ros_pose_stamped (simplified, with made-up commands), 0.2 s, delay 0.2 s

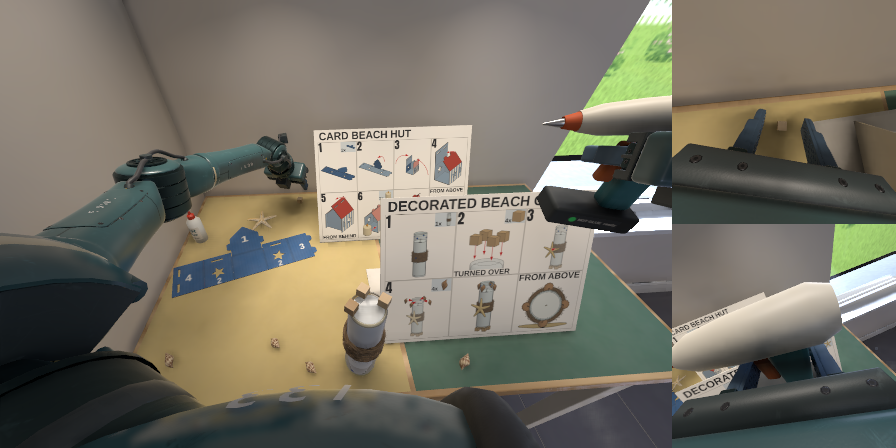R 538 -154 392, 87 24 -43, 26 -96 0, 55. L 682 459 71, 55 10 -83, 19 -98 1, 48. Base. Camera 104 36 564, 65 32 -69, 44 -90 0
right_pose: {position: {x: 0.5384, y: -0.1541, z: 0.3923}, orientation: {x: -0.838, y: -0.112, z: -0.530, w: 0.070}}
right_gripper: {position: 0.0551}
left_pose: {position: {x: 0.6825, y: 0.4586, z: 0.0708}, orientation: {x: -0.952, y: -0.094, z: -0.290, w: 0.022}}
left_gripper: {position: 0.0479}
base: {forward: 0.0000, left: 0.0000, turn_left: 0.000}

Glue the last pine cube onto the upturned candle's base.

right_pose: {position: {x: 0.5379, y: -0.1543, z: 0.3931}, orientation: {x: -0.837, y: -0.112, z: -0.530, w: 0.070}}
right_gripper: {position: 0.0526}
left_pose: {position: {x: 0.6826, y: 0.4581, z: 0.0401}, orientation: {x: -0.944, y: -0.120, z: -0.304, w: 0.043}}
base: {forward: 0.0001, left: -0.0001, turn_left: 0.000}
